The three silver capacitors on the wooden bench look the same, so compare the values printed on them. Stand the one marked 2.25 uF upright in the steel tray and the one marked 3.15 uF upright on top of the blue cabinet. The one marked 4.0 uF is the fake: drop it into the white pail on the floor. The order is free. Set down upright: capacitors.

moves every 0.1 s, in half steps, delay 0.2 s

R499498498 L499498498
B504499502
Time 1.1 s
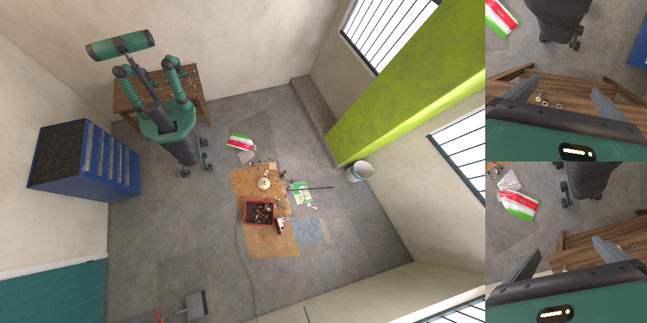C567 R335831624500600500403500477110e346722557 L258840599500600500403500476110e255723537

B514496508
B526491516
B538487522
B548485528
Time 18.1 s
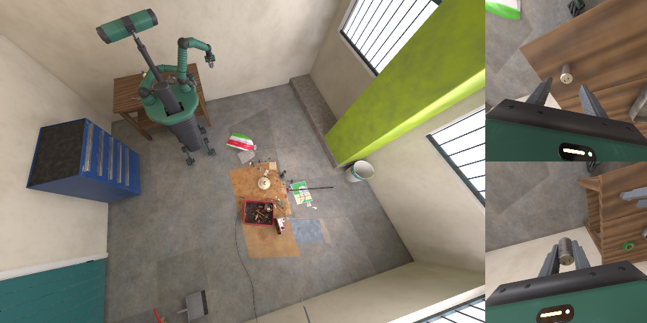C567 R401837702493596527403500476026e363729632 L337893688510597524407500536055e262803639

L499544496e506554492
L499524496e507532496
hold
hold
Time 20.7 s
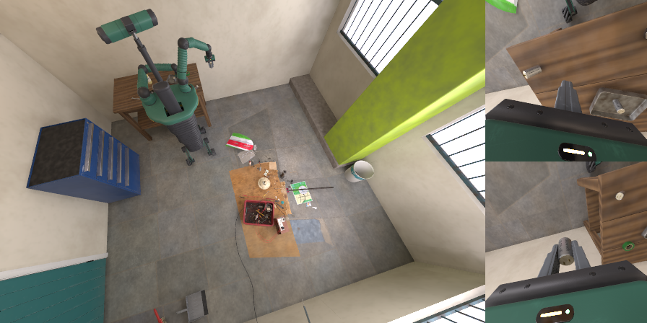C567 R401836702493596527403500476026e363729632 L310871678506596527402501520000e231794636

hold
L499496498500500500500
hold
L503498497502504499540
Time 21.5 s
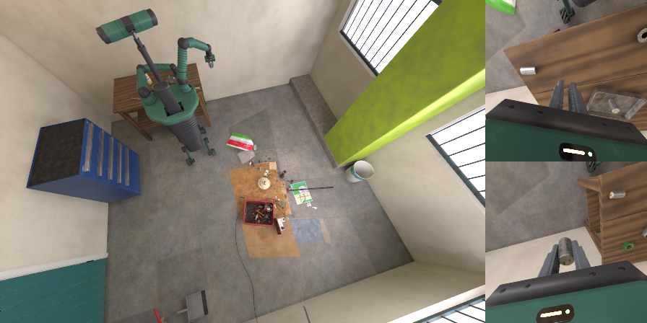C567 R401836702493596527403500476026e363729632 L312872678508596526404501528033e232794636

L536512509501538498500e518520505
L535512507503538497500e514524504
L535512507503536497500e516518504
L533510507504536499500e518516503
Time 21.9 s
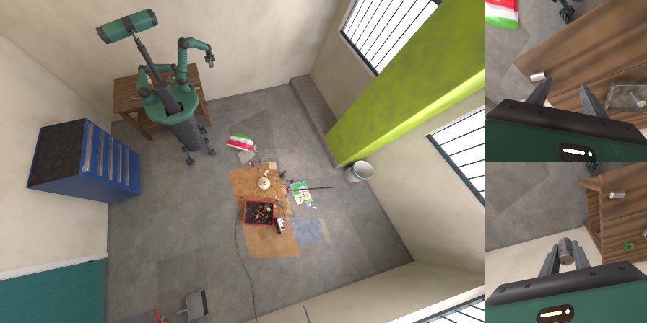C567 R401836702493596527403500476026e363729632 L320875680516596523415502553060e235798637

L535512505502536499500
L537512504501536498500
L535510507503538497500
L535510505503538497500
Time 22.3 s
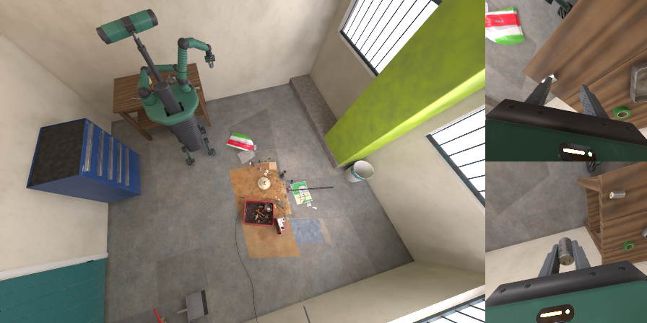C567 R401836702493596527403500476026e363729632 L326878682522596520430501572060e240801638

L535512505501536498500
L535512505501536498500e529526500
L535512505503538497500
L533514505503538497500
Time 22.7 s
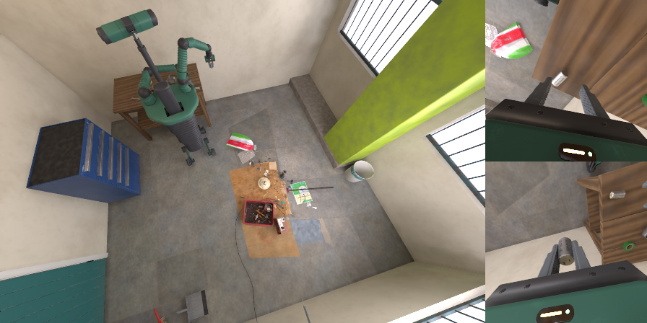C567 R401836702493596527403500476026e363729632 L335881683529595513456502590060e246805639

L533518505503536497500
L532526503503534497500
L526538503502528499500
L517548501502520499500
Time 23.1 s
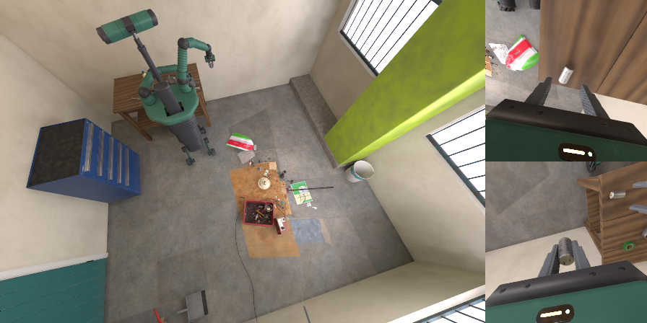C567 R401836702493596527403500476026e363729632 L341885685533594506478501598060e254810639

L508556500e526536490
L501554498e518538491
L498550499
L498536499
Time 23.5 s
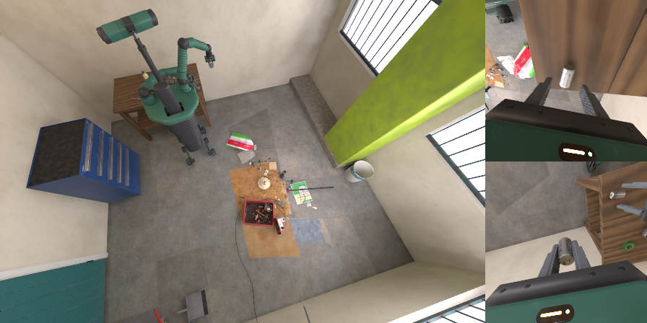C567 R401836702493596527403500476026e363729632 L345898686534594503490501600060e260817637

hold
hold
hold
L497496497
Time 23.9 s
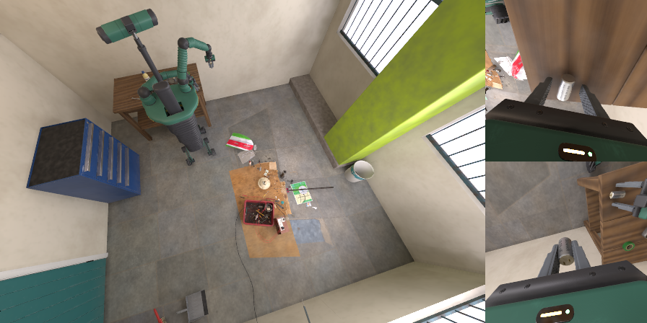C567 R401836702493596527403500476026e363729632 L345903686534594503490500600060e262819636

hold
hold
L499496498500500500460
L499496498500500500460
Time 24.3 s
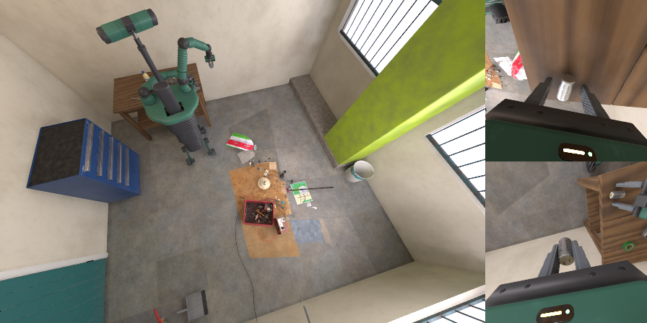C567 R401836702493596527403500476026e363729632 L344903686534594503490500599060e261819636

L499496496500500500460
L499496496500500500462
hold
hold
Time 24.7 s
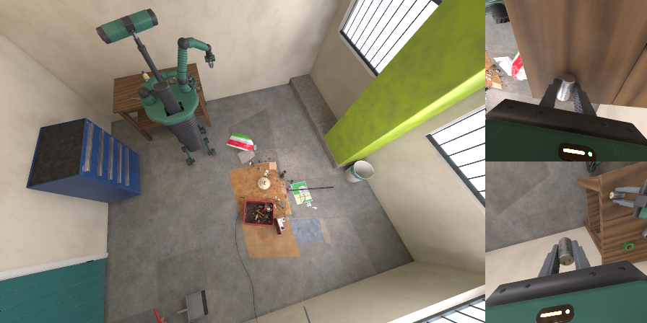C567 R401836702493596527403500476026e363729632 L344903686534594503490500599026e261819636

L497482497
L493456496
L486428494
L477408492500498500500e462458511
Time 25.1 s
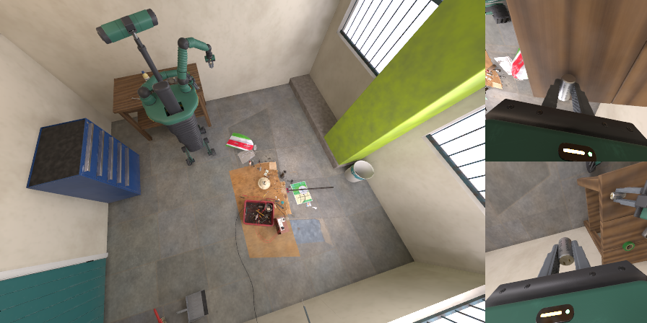C567 R401837702493596527403500476026e363729632 L344899685534594503490500599025e260817637

L460404484498492501500e444460508
L440414478498482501500
L421434470496472501500
L410452467494466502500
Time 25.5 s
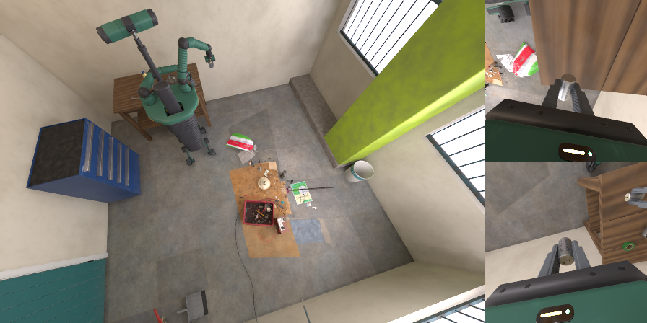C567 R401836702493596527403500476026e363729632 L334879682533594507480499598025e246807639

L403462465494464502500e412472481
Re504502505 L403466465494462502500e411476473
L403466465494462502500e414476468
L405468465495462504500e419472463
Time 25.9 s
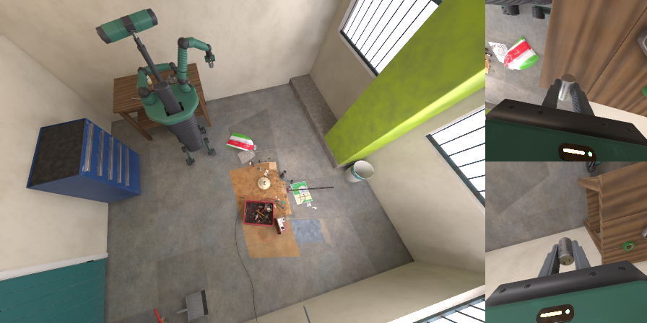C567 R401836702493596527403500476026e363729632 L316872677530594513458502591025e225800634

L405466465497462503500e426470459
L403466465497462503500e429468454
L402466463494462502500e431472449
L403466465494462502500e434470444
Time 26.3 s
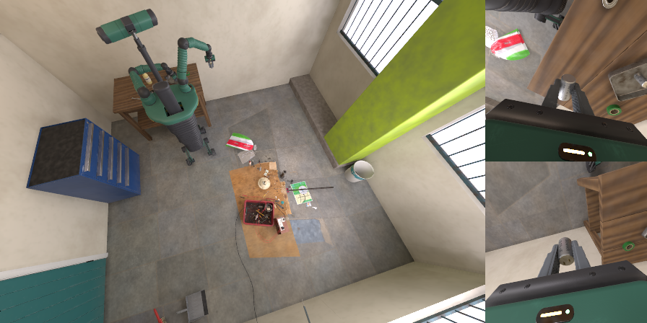C567 R401836702493596527403500476026e363730632 L294865669524595519432503573025e208794625

L403468465495462504500e440476442
L403466465497462503500
L403466465496462501500
L402466463496462501500e450476425
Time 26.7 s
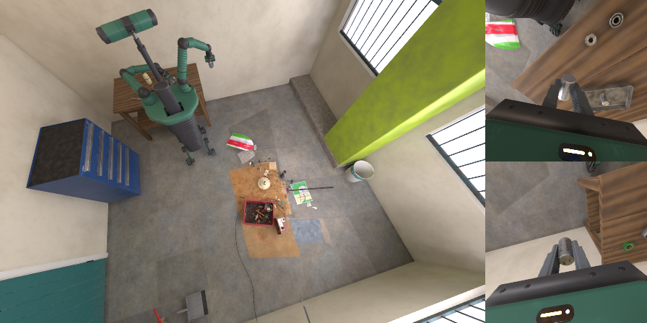C567 R401836702493596527403500476026e363729632 L273858662517596523414503551025e194788612

L402466463494462502500e455480423
L402466463495462504500e459480420
L402466463497462503500e466480418
L402466463497462503500e472478416
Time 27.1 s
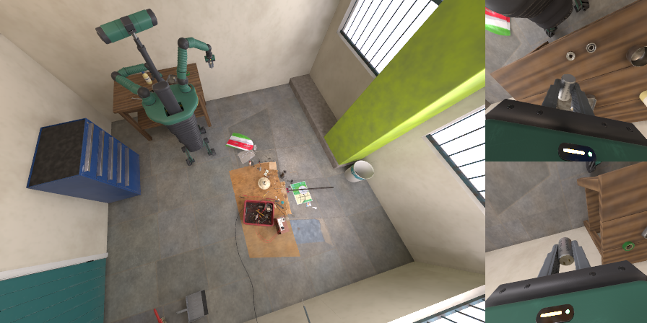C567 R401836702493596527403500476026e363729632 L256852656511597524404503529025e184783594

L402466463496462501500e481480418
L403466465496462501500e482484416
L402466463496460501500e490486420
L402466463497460503500e495484423
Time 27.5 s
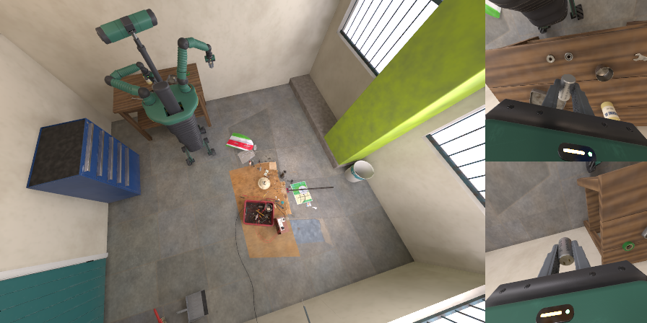C567 R401836702493596527403500476026e363729632 L233845647502597524400503499025e179779576

L405466465497462503500e499486430
L412468467496466501500e503486437
L425474471496472501500e505488451
L446480480499478502500e503494468
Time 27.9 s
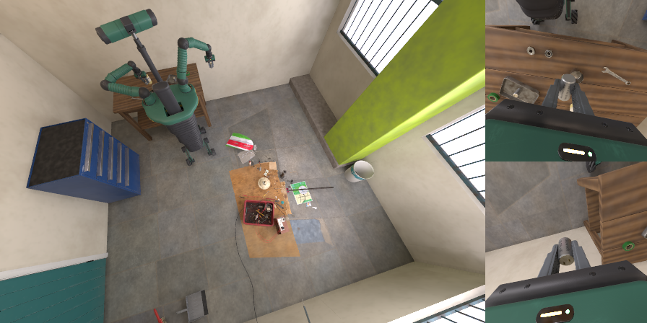C567 R401836702493596527403500476026e363729632 L216839641496598521403502475025e178776560

L470488488499486502500
hold
hold
L501496498
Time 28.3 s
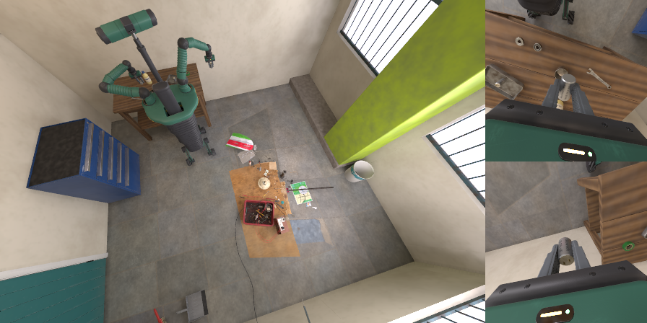C567 R401836702493596527403500476026e363729633 L208837638493598520406500465025e179775555

hold
B500501501
B501503504
B503505510
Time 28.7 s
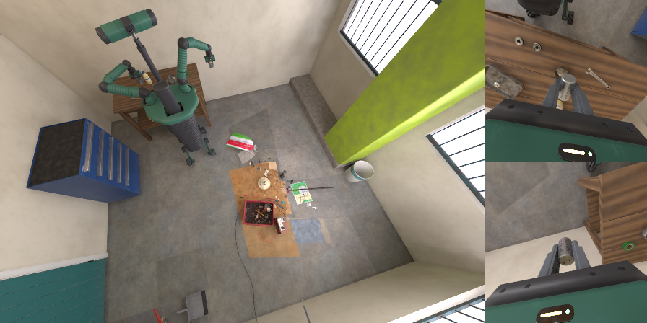C567 R401836702493596527403500476026e363729633 L208836638493598519406500465025e179775555

B504508515
B505512520
B507515525
B508517530
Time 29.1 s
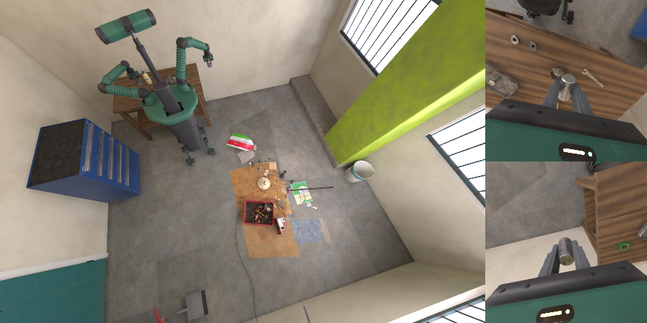C567 R389837707491596527404500471026e356729635 L200836633491598519408500460025e176775549

B509520536
B510523540
B512526544
B513528549
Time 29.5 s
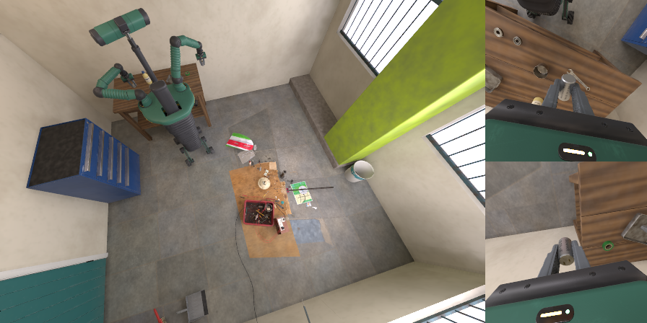C567 R363837716489596526408500460026e339729640 L183836620489598518413500450025e169775535

B513530554
B514533558
B515536561
B516537564
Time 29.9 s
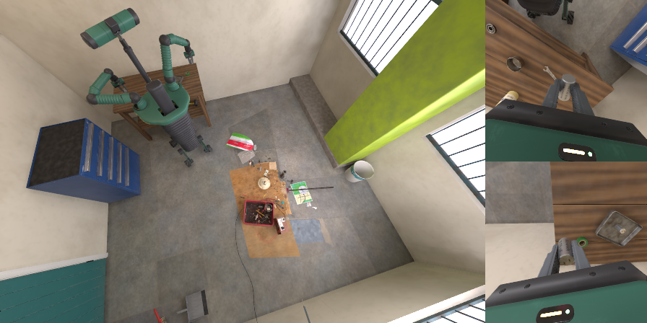C567 R322837723485596523416500446026e313729644 L161836598486598516423500436025e162775513

B516539568
B517541571
L501498496 B517543574
B518544576
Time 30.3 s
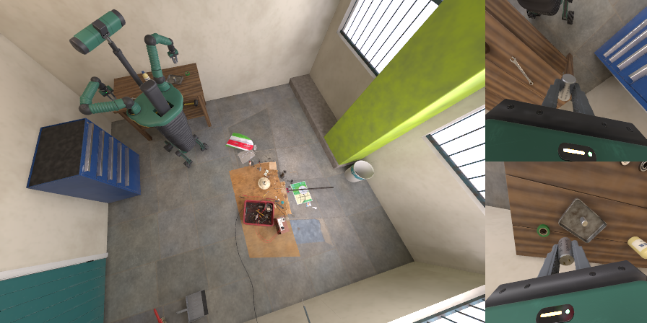C567 R270837721480596519429500429026e279729642 L139836566484598513438500421025e158775483

B519546578
B519547581
B519547582
B519548583
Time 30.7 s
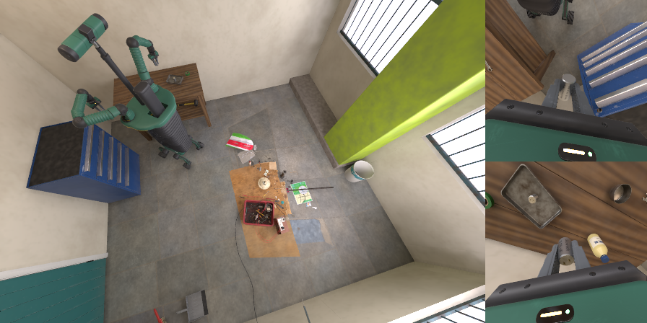C567 R212837706476596514449500414026e241729631 L123837523481598508459500409025e161775448

B519549584
B519550585
B520549586
B520549585
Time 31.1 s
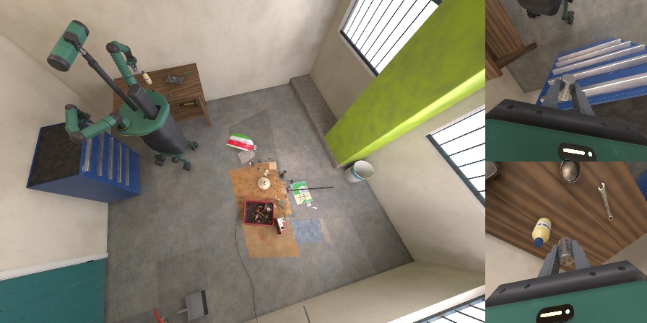C567 R157837675473596507473500404026e204729610 L118837475479598503484500401025e174775413

B520549585
B519549584
B519549583
B519548582
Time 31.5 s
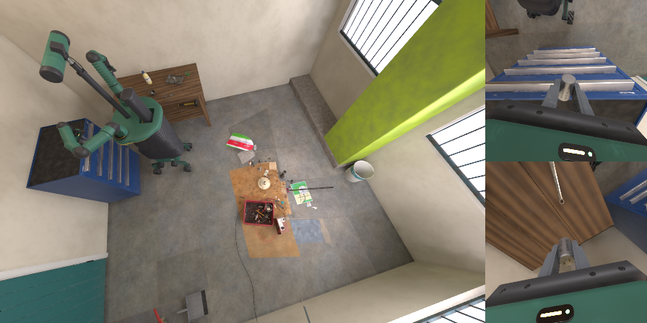C567 R116837637472596501495500400026e173729581 L123837433479598499507500400025e196775382

B519546581
B518545579
B518544576
B518543573
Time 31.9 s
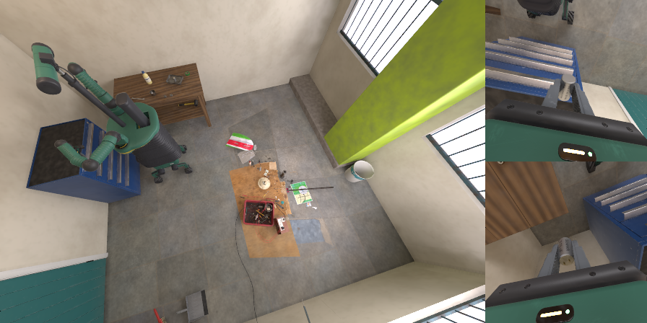C567 R083836585473596494520500402026e152729545 L140837390480598494531500405025e223775358

B517541571
B516539568
B515537565
B515535561
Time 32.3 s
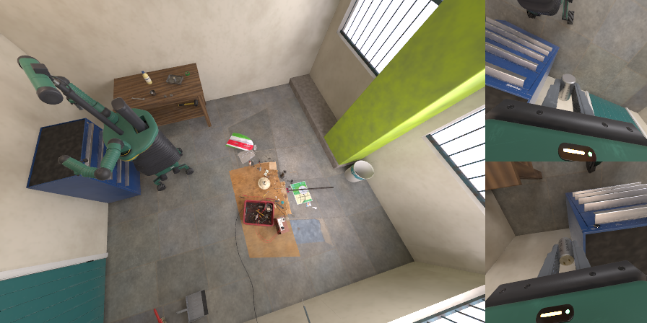C567 R066836535475596489541500409026e141729511 L164837357482598489551500414025e251775344

B514533557
B513531553
B512528549
B511525545
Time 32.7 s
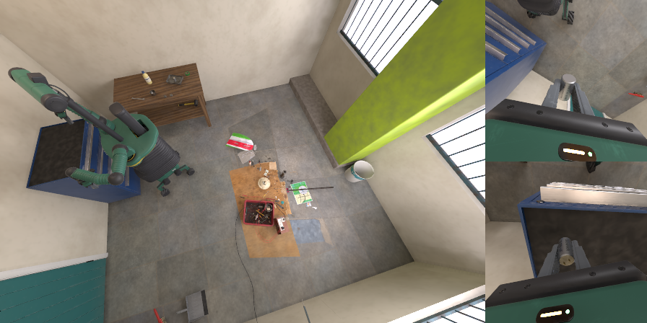C567 R060836487477596484558500419026e138729482 L191837332484598486567500426025e276775336

B510523540
B509520535
B508517530
B507514525
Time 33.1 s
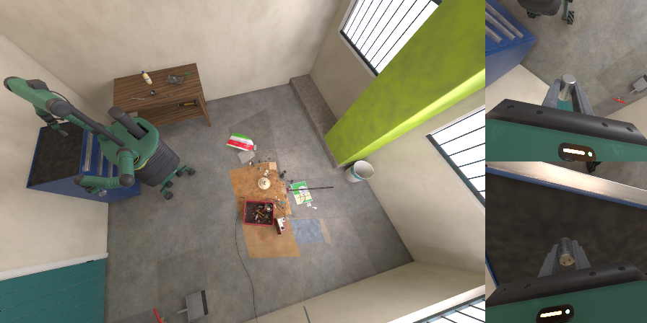C567 R060836461479596482566500425026e139729461 L207837321486598485575500434025e294775334

B506512520
B504509516
B502506510
B501502505
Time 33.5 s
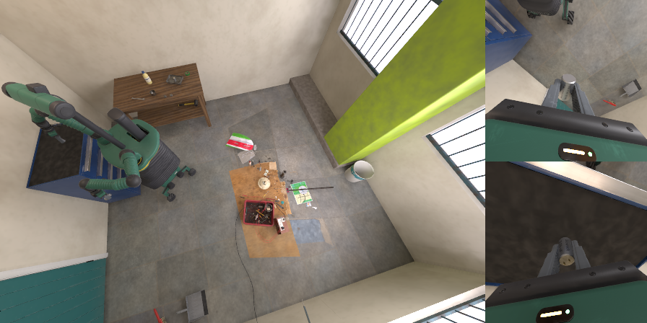C567 R062836445480596480571500430026e141729450 L218837314487598484579500439025e304775334

hold
hold
hold
hold
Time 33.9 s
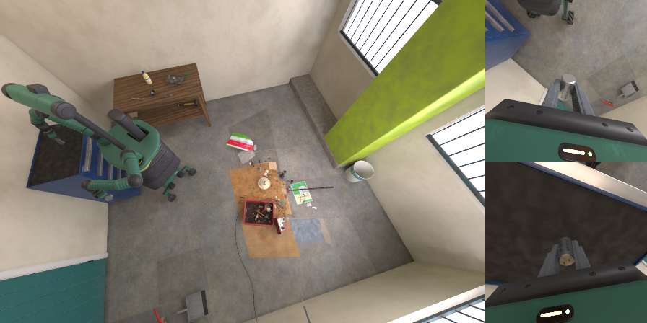C567 R062836444481596480572500430026e141729449 L219837314487598483580500439025e305775334

hold
R495518495
R485544492
R478558490
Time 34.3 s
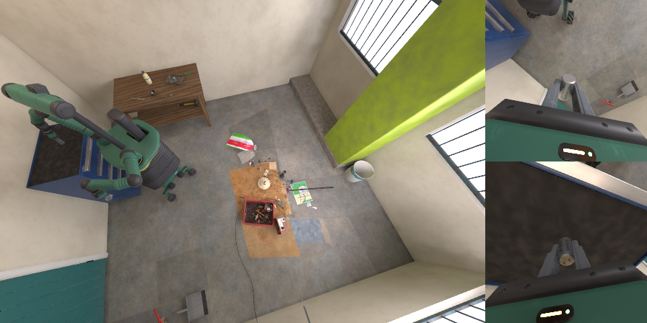C567 R061839443481596480572500430026e140730449 L219837314487598483580500439025e305775334

R476560488
R480554489
R485542492
R493522496
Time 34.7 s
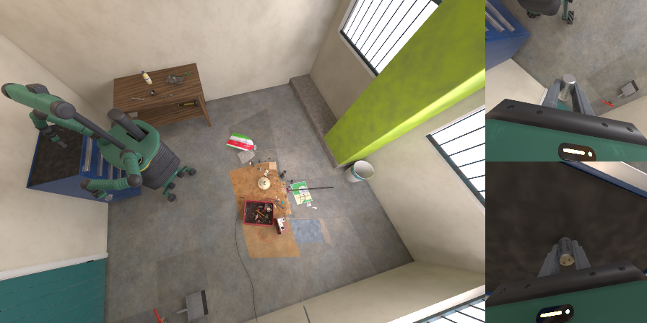C567 R057851441481596480572499430026e130736449 L219837314487598483579500439025e305775334

hold
hold
hold
R502498501
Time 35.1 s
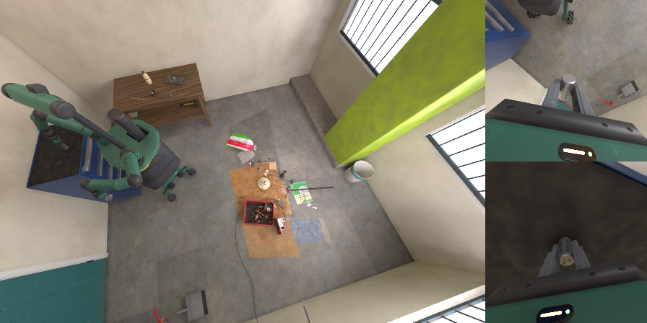C567 R055854440481596480572500430026e128738449 L219837314487598483579500439025e305775334

R502502499
R502506499
R502508501
R502508501
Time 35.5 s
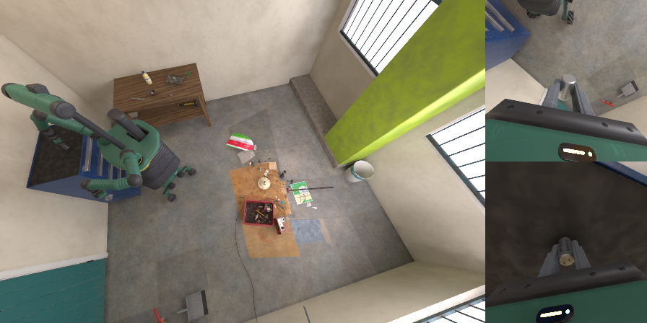C567 R055856440481596480572500430026e127738449 L219837314487598483579500439025e305775334

R502508501
R502508501
R501508502
R502496501
